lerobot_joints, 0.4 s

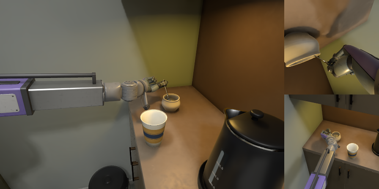R joints 20 83 200 83 -33 152, 912 -207 113, 94 -30 15, 34 80 -50, 0, tips 15 41 122, 24 51 120, 7 52 122, -8 29 64, -17 31 56. Torso joints 651. Camera 389 -696 422, 54 70 -46, 78 -62 -2
{"j1.pos": 19.7, "j2.pos": 82.6, "j3.pos": 200.4, "j4.pos": 82.6, "j5.pos": -33.5, "j6.pos": 152.2, "grip.pos": 0, "thumb_x.pos": 14.9, "thumb_y.pos": 40.8, "thumb_z.pos": 121.6, "index_x.pos": 23.7, "index_y.pos": 50.9, "index_z.pos": 120.0, "middle_x.pos": 6.8, "middle_y.pos": 52.2, "middle_z.pos": 122.4, "ring_x.pos": -8.2, "ring_y.pos": 28.5, "ring_z.pos": 64.1, "little_x.pos": -17.4, "little_y.pos": 30.6, "little_z.pos": 56.4, "t1.pos": 650.5}

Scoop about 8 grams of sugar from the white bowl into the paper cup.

{"j1.pos": 18.5, "j2.pos": 83.4, "j3.pos": 196.6, "j4.pos": 63.5, "j5.pos": -31.6, "j6.pos": 156.7, "grip.pos": 0, "thumb_x.pos": 16.8, "thumb_y.pos": 54.7, "thumb_z.pos": 115.7, "index_x.pos": 21.7, "index_y.pos": 44.1, "index_z.pos": 117.4, "middle_x.pos": 5.5, "middle_y.pos": 46.4, "middle_z.pos": 119.7, "ring_x.pos": -8.6, "ring_y.pos": 28.8, "ring_z.pos": 63.2, "little_x.pos": -16.6, "little_y.pos": 30.8, "little_z.pos": 57.4, "t1.pos": 650.5}
